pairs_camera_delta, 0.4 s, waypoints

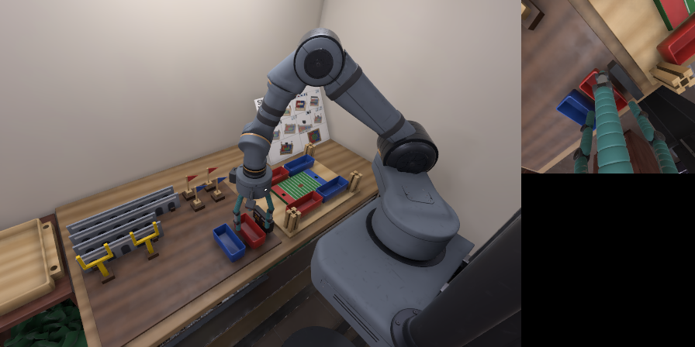R -28 148 826, -6 78 63, 79 -35 51, 89. Base. Camera 719, 6 -77 -63

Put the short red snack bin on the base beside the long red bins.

position x=-1 y=+28 z=+23 rotation rx=+0.0 ry=-0.1 rz=+0.2 | base forward=+0 left=+0 turn_left=+0.0
